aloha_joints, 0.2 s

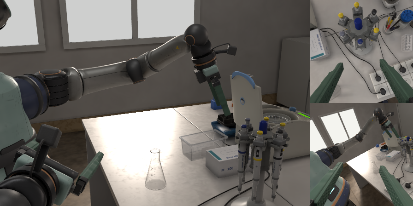R joints 49 35 -20 99 -46 84 -23, 383 -87 466, -30 95 -7, 87 24 -43, 80. L joints 88 66 -59 89 -109 105 46, 496 463 385, 32 19 -93, 51 -86 0, 80. Torso joints 386. Camera 760 -537 733, -42 85 -31, 90 43 -1
[1.536, 1.157, -1.031, 1.551, -1.909, 1.826, 0.802, 1.00, 0.850, 0.619, -0.350, 1.722, -0.806, 1.468, -0.399, 1.00, 0.386]

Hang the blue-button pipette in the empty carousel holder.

[1.554, 1.167, -1.018, 1.593, -1.886, 1.872, 0.829, 1.00, 0.850, 0.619, -0.350, 1.722, -0.806, 1.467, -0.398, 1.00, 0.386]
